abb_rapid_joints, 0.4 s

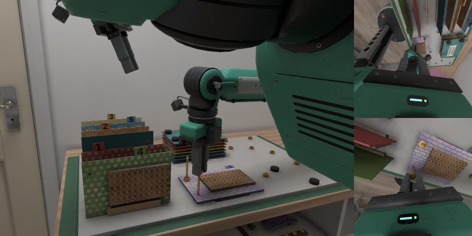R joints 68 5 -91 106 -112 93 70, 394 106 934, -1 0 -100, 50 -86 -1, 16. L joints 110 68 -98 122 120 -84 120, 437 261 1176, -14 -34 -93, 92 -40 1, 28. Torso joints 720. Base. Camera -116 355 1211, 91 -33 -26, -34 -94 2
T_ROB_R: MoveAbsJ [67.6,4.9,-90.6,105.6,-111.8,93.2,70.0], vmax, fine, tool0;
T_ROB_R: g_MoveTo 15.9;
T_ROB_L: MoveAbsJ [110.3,68.3,-98.3,122.0,120.1,-83.7,119.7], vmax, fine, tool0;
T_ROB_L: g_MoveTo 28.1;
Set_torso [720.3];
Set_base [0.0,0.0,0.0];

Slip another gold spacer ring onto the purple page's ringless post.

T_ROB_R: MoveAbsJ [67.2,4.9,-91.1,105.1,-112.4,92.6,69.7], vmax, fine, tool0;
T_ROB_R: g_MoveTo 12.3;
